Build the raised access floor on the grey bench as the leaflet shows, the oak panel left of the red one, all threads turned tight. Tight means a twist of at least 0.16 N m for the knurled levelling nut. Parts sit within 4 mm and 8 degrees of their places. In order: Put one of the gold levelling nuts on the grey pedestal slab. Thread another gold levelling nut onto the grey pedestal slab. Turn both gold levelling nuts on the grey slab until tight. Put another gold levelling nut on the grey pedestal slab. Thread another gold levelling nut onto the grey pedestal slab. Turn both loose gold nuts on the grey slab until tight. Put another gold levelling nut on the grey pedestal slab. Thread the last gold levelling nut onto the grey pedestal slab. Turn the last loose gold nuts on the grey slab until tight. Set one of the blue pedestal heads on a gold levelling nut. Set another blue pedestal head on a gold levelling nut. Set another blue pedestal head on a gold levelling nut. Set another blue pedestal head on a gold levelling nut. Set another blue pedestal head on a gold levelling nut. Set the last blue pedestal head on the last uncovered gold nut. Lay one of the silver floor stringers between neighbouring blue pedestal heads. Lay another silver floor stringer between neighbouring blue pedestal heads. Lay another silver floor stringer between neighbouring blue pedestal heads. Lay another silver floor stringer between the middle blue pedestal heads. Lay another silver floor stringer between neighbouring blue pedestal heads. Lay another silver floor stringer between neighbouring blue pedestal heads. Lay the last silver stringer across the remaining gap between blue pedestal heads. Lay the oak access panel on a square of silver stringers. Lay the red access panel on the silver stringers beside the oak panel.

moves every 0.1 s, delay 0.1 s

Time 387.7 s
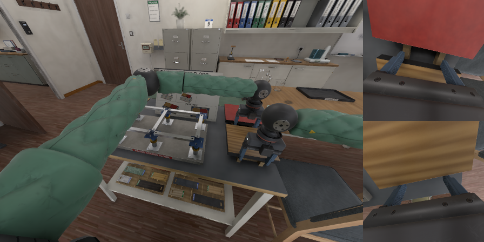C536 R574607326500600500597500476090e684549268 L586607380500600500597500476090e460541377

R501498507
R501496507 L498497491
R501488507 L498488491
R500476507 L498477491
R498461507 L496461491
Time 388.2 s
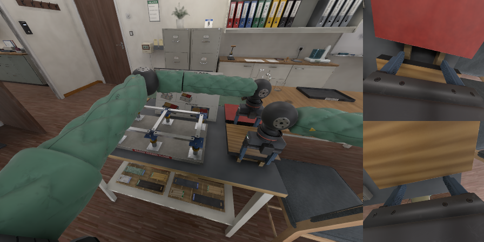C536 R574605326499600498597500476090e684549268 L586604380500600502597500477090e460541377

R493451508e495479508 L491452492e498480498
R483451510e488475520 L481451494e488480499
R473456513 L470457497e478484500
R463466516 L461468500e470490501
R457473518 L455475502e463494501
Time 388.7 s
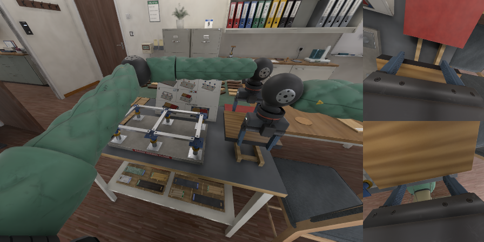C536 R565584328500600498597500476090e680538276 L577584382500600502597500477090e452530377

R453482518 L451483502e461500501
R452487517 L450488501e459503500
R451492517 L449493501e456503498
R451494517 L449495501e456505497
R450496517 L448497502e457507496
